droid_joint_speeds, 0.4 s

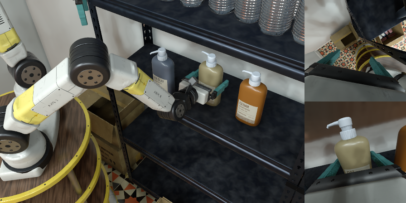R joints -1 45 2 103 -54 -51 18, 788 48 107, 70 69 -18, 70 -71 0, 110. L joints 30 -15 -5 114 -9 76 -32, 317 379 257, 0 0 -100, 0 -100 0, 110. Camera 519 -873 931, 2 71 -70, 99 -11 -8

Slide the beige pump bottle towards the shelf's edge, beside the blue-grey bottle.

[0.00, 0.01, 0.00, -0.02, -0.01, 0.01, 0.01, 0.36, 0.00, 0.00, 0.00, 0.00, 0.00, 0.00, 0.00, 0.00]
